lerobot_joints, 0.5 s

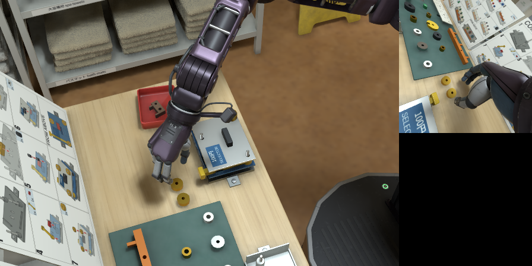R joints 105 31 -111 80 93 -44 19, 620 -75 916, -1 0 -100, 85 53 -1, 39, tips 12 13 104, 20 65 106, 5 65 106, -8 34 56, -18 32 50. Torso joints 568. Base. Camera 766 552 1923, -18 -56 -81, -94 34 -3
{"j1.pos": 104.6, "j2.pos": 31.0, "j3.pos": -111.5, "j4.pos": 79.9, "j5.pos": 93.4, "j6.pos": -43.7, "j7.pos": 19.2, "grip.pos": 48, "thumb_x.pos": 12.3, "thumb_y.pos": 13.5, "thumb_z.pos": 104.3, "index_x.pos": 19.8, "index_y.pos": 64.6, "index_z.pos": 105.6, "middle_x.pos": 5.5, "middle_y.pos": 64.8, "middle_z.pos": 105.6, "ring_x.pos": -8.0, "ring_y.pos": 33.7, "ring_z.pos": 55.7, "little_x.pos": -17.9, "little_y.pos": 32.5, "little_z.pos": 50.4, "t1.pos": 567.6, "forward.pos": 0.0, "left.pos": 0.0, "turn_left.pos": 0.0}

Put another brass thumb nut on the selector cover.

{"j1.pos": 102.2, "j2.pos": 30.2, "j3.pos": -113.8, "j4.pos": 79.3, "j5.pos": 91.6, "j6.pos": -39.6, "j7.pos": 19.8, "grip.pos": 48, "thumb_x.pos": 12.4, "thumb_y.pos": 13.5, "thumb_z.pos": 104.3, "index_x.pos": 19.8, "index_y.pos": 64.6, "index_z.pos": 105.6, "middle_x.pos": 5.5, "middle_y.pos": 65.7, "middle_z.pos": 105.6, "ring_x.pos": -8.0, "ring_y.pos": 33.7, "ring_z.pos": 55.8, "little_x.pos": -17.4, "little_y.pos": 32.4, "little_z.pos": 50.2, "t1.pos": 567.6, "forward.pos": -0.1, "left.pos": 0.1, "turn_left.pos": 0.0}
